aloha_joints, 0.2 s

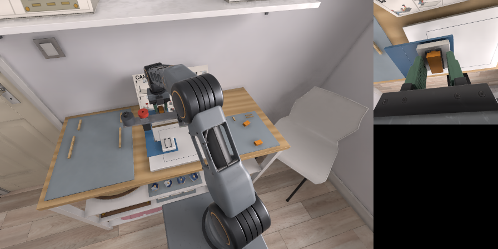R joints -13 40 75 0 65 14, 596 124 195, 0 0 -100, -2 -100 0, 38. Torso joints 494. Base. Head -15 50. Camera 14 147 737, 62 -17 -77, -26 -97 0
[-0.227, 0.703, 1.306, -0.001, 1.132, 0.245, 0.40, 0.494, 0.000, 0.000, 0.000, -0.261, 0.872]

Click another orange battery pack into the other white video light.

[-0.227, 0.696, 1.301, -0.001, 1.144, 0.244, 0.40, 0.494, 0.000, 0.000, 0.000, -0.260, 0.872]
